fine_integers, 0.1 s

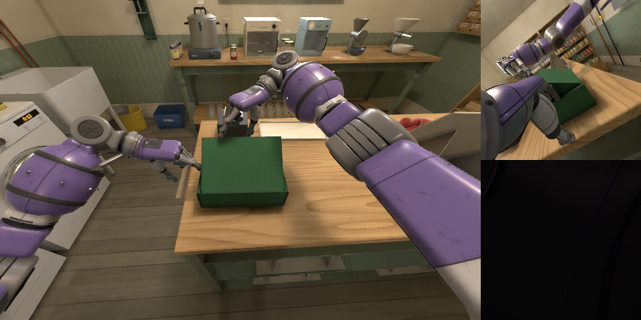R 529 13 1030, -30 33 -89, -48 76 44, 52, tips 14 1 125, 15 92 126, 6 44 74, -10 40 66. L 462 152 944, 3 -40 -92, -5 92 -40, 52, tips 15 -1 125, 15 -93 125, 7 -44 74, -10 -40 66. Base. Head 0 46. Camera 171 0 1299, 70 0 -72, 0 -100 0
52890,1299,103048,8270,-27624,-6170,5240,1441,61,12453,1455,9239,12566,620,4362,7417,-1003,4033,6621,46223,15173,94360,-908,30575,-6328,5199,1498,-148,12451,1481,-9327,12545,658,-4368,7399,-983,-3985,6634,0,0,0,5,7988

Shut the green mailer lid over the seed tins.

52576,1259,102424,6864,-27589,-7578,5107,1496,136,12466,1458,9201,12573,621,4363,7428,-1001,4033,6630,46204,15229,93678,-915,30707,-5976,3717,1488,-123,12447,1570,-8195,12675,659,-4370,7410,-985,-3985,6643,-9,0,4,-10,7987
